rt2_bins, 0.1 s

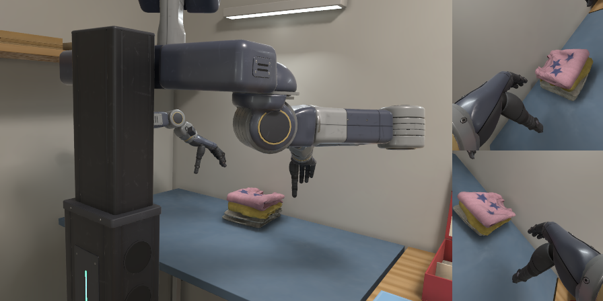R 545 -49 187, 16 7 -98, 91 39 17, 96, tips 15 -12 123, 21 106 124, 4 106 125, -13 107 122, -28 104 102. L 561 332 188, 15 -7 -99, -89 42 -17, 96, tips 15 12 123, 21 -106 124, 4 -106 126, -13 -107 122, -28 -104 102. Base. Camera -547 -612 484, 78 61 -16, 62 -78 4

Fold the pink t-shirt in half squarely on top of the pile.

0 122 123 128 128 125 128 0 128 128 128 128 128 128 128 128 128 128 128 128 128 128 128 123 130 128 127 127 128 0 128 128 128 128 128 128 128 128 128 128 128 128 128 128 128 128 128 128
